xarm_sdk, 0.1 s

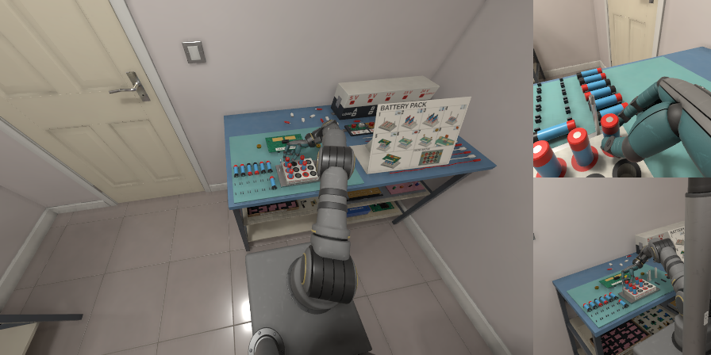R 529 -42 72, -49 51 -70, 72 69 0, 8, tips 12 23 104, 13 49 105, 5 37 55. Base. Camera 13 145 652, 60 -11 -80, -18 -98 0
arm.set_servo_cartesian([528.6, -41.5, 71.8, -179.8, -45.3, 133.9])
arm.set_gripper_position(80)
arm.move_thumb(12.4, 22.9, 104.4)
arm.move_index(13.2, 49.4, 105.5)
arm.move_middle(5.3, 36.8, 55.1)
base.move(0.0, 0.0, 0.0)

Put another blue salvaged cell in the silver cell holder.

arm.set_servo_cartesian([528.8, -41.7, 68.2, -179.9, -45.4, 134.5])
arm.set_gripper_position(0)
arm.move_thumb(12.7, 28.2, 103.4)
arm.move_index(14.1, 43.7, 103.8)
arm.move_middle(5.3, 37.3, 54.7)
base.move(0.1, 0.0, 0.0)
